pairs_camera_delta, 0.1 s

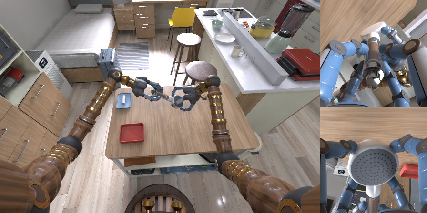R 123 -35 959, -57 35 74, -62 41 -67, 87, tips 0 -54 178, 54 0 178, 0 53 178, -53 -1 178. L -13 -82 886, 82 31 49, -4 -81 58, 35, tips 0 27 179, 27 0 179, 0 -27 179, -28 0 179. Base. Head 2 53. Camera 861, 0 -60 -80

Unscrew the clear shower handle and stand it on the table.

R: position x=+0 y=+0 z=+0 rotation rx=+0.0 ry=-0.2 rz=+0.1 grip=-15 thumb thumb_x=+0 thumb_y=+26 thumb_z=-9 index index_x=-38 index_y=+1 index_z=-15 middle middle_x=+2 middle_y=-38 middle_z=-16 ring ring_x=+38 ring_y=+0 ring_z=-16 | L: position x=+0 y=+0 z=+0 rotation rx=-4.1 ry=-1.4 rz=-2.8 grip=-17 thumb thumb_x=+0 thumb_y=-3 thumb_z=+0 index index_x=-3 index_y=+0 index_z=-1 middle middle_x=+0 middle_y=+3 middle_z=-1 ring ring_x=+3 ring_y=+0 ring_z=+0 | base forward=+0 left=+0 turn_left=+0.0 | head pan=+0.0 tilt=-0.1
